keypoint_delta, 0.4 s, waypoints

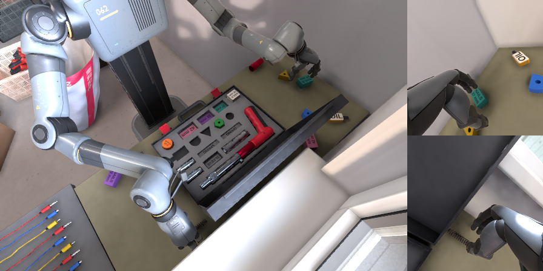R -92 699 40, 0 100 0, 57 0 -82, 29, tips 17 24 124, 26 69 124, 6 70 125, -13 40 66. L 340 678 600, -1 100 0, -97 -1 -24, 67, tips 17 -5 124, 27 -89 125, 6 -89 125, -13 -40 66. Base. Camera 758, -6 89 45, 100 7 0

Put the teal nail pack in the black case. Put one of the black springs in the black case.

R500500500503500496497500504t500500500i500501500m500500500r500500500 L533506530503501489496501511t500500499i500500500m500499499r500500500 B500500500
